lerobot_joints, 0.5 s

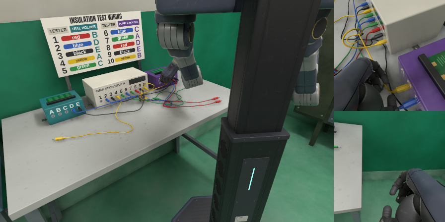R joints 67 29 -32 99 55 -97 -12, 443 -339 154, -4 40 -91, 100 9 0, 12, tips 17 28 106, 17 66 108, 6 43 74, -10 40 66, -21 39 59. L joints -24 45 25 56 -49 -95 132, 604 219 65, 46 3 -89, 52 -82 24, 13, tips 18 -28 106, 17 -66 108, 6 -44 76, -10 -40 66, -21 -39 60. Torso joints 662. Base. Camera -598 273 532, 87 -3 -50, -6 -100 -3
{"right_j1.pos": 67.4, "right_j2.pos": 28.8, "right_j3.pos": -32.2, "right_j4.pos": 98.9, "right_j5.pos": 55.2, "right_j6.pos": -96.9, "right_j7.pos": -12.3, "right_grip.pos": 12, "right_thumb_x.pos": 17.3, "right_thumb_y.pos": 27.9, "right_thumb_z.pos": 106.5, "right_index_x.pos": 17.3, "right_index_y.pos": 66.1, "right_index_z.pos": 107.6, "right_middle_x.pos": 6.2, "right_middle_y.pos": 43.4, "right_middle_z.pos": 73.9, "right_ring_x.pos": -9.7, "right_ring_y.pos": 40.0, "right_ring_z.pos": 66.0, "right_little_x.pos": -21.1, "right_little_y.pos": 39.4, "right_little_z.pos": 59.4, "left_j1.pos": -23.8, "left_j2.pos": 45.3, "left_j3.pos": 25.0, "left_j4.pos": 56.4, "left_j5.pos": -49.1, "left_j6.pos": -95.5, "left_j7.pos": 132.3, "left_grip.pos": 13, "left_thumb_x.pos": 17.6, "left_thumb_y.pos": -27.5, "left_thumb_z.pos": 106.3, "left_index_x.pos": 17.3, "left_index_y.pos": -66.3, "left_index_z.pos": 107.9, "left_middle_x.pos": 6.5, "left_middle_y.pos": -43.9, "left_middle_z.pos": 75.8, "left_ring_x.pos": -9.9, "left_ring_y.pos": -40.3, "left_ring_z.pos": 65.9, "left_little_x.pos": -21.4, "left_little_y.pos": -39.0, "left_little_z.pos": 59.6, "t1.pos": 661.9, "forward.pos": 0.0, "left.pos": 0.0, "turn_left.pos": 0.0}

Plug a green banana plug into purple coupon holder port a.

{"right_j1.pos": 67.4, "right_j2.pos": 28.8, "right_j3.pos": -32.2, "right_j4.pos": 98.9, "right_j5.pos": 55.2, "right_j6.pos": -96.9, "right_j7.pos": -12.3, "right_grip.pos": 13, "right_thumb_x.pos": 17.4, "right_thumb_y.pos": 27.9, "right_thumb_z.pos": 106.5, "right_index_x.pos": 17.4, "right_index_y.pos": 66.2, "right_index_z.pos": 107.6, "right_middle_x.pos": 6.1, "right_middle_y.pos": 43.8, "right_middle_z.pos": 73.4, "right_ring_x.pos": -9.9, "right_ring_y.pos": 40.2, "right_ring_z.pos": 65.8, "right_little_x.pos": -20.9, "right_little_y.pos": 39.5, "right_little_z.pos": 59.5, "left_j1.pos": -29.6, "left_j2.pos": 36.9, "left_j3.pos": 17.3, "left_j4.pos": 67.3, "left_j5.pos": -45.7, "left_j6.pos": -87.7, "left_j7.pos": 106.9, "left_grip.pos": 14, "left_thumb_x.pos": 17.0, "left_thumb_y.pos": -27.3, "left_thumb_z.pos": 106.7, "left_index_x.pos": 17.3, "left_index_y.pos": -66.0, "left_index_z.pos": 107.9, "left_middle_x.pos": 6.4, "left_middle_y.pos": -43.2, "left_middle_z.pos": 75.6, "left_ring_x.pos": -10.0, "left_ring_y.pos": -40.4, "left_ring_z.pos": 65.6, "left_little_x.pos": -20.8, "left_little_y.pos": -38.8, "left_little_z.pos": 59.2, "t1.pos": 661.9, "forward.pos": -0.1, "left.pos": 0.0, "turn_left.pos": 0.0}
